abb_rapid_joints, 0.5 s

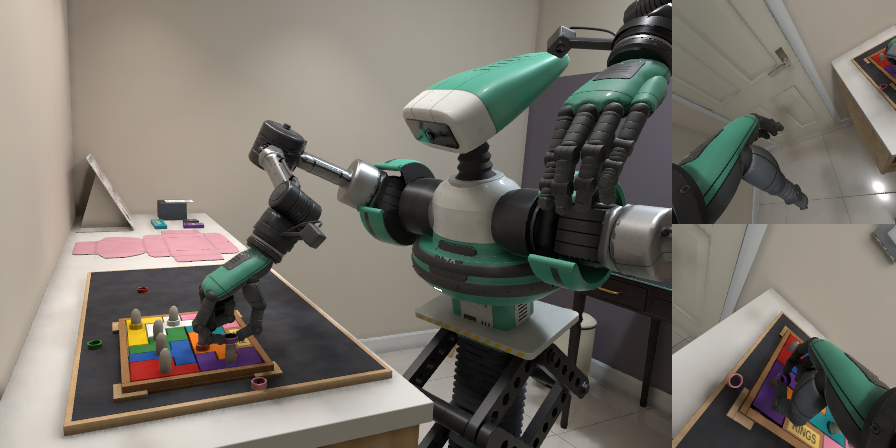R joints 130 26 -115 102 73 -70 90, 581 -44 59, 0 0 -100, 98 -18 0, 8, tips 18 30 107, 18 62 108, 6 44 64, -10 41 58, -22 41 53. L joints 109 81 -41 116 94 -108 33, 402 348 308, 0 0 -100, -100 0 0, 96, tips 15 12 123, 21 -106 124, 4 -106 125, -13 -107 122, -28 -104 102. Torso joints 157. Base. Camera 902 573 348, -63 -76 -16, -77 63 4
T_ROB_R: MoveAbsJ [129.9,25.9,-114.5,101.8,72.5,-70.2,90.4], vmax, fine, tool0;
T_ROB_R: g_MoveTo 7.7;
T_ROB_R: Set_thumb [17.6,30.4,106.7];
T_ROB_R: Set_index [18.0,61.9,108.2];
T_ROB_R: Set_middle [6.4,44.4,64.4];
T_ROB_R: Set_ring [-10.1,41.3,58.0];
T_ROB_R: Set_little [-21.5,41.3,52.6];
T_ROB_L: MoveAbsJ [109.5,81.5,-40.8,115.6,93.9,-108.1,33.0], vmax, fine, tool0;
T_ROB_L: g_MoveTo 96.0;
T_ROB_L: Set_thumb [15.1,12.0,123.1];
T_ROB_L: Set_index [21.1,-105.7,124.2];
T_ROB_L: Set_middle [4.0,-106.2,125.3];
T_ROB_L: Set_ring [-12.5,-106.9,121.6];
T_ROB_L: Set_little [-28.1,-104.4,102.2];
Set_torso [156.8];
Set_base [0.0,0.0,0.0];

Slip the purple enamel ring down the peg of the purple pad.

T_ROB_R: MoveAbsJ [127.1,25.5,-115.9,102.2,69.0,-68.9,92.8], vmax, fine, tool0;
T_ROB_R: g_MoveTo 0.0;
T_ROB_R: Set_thumb [17.2,32.4,105.6];
T_ROB_R: Set_index [18.9,57.4,106.2];
T_ROB_R: Set_middle [6.5,44.5,64.4];
T_ROB_R: Set_ring [-10.4,41.6,58.0];
T_ROB_R: Set_little [-20.9,40.7,52.8];
Set_base [-0.1,0.0,0.0];
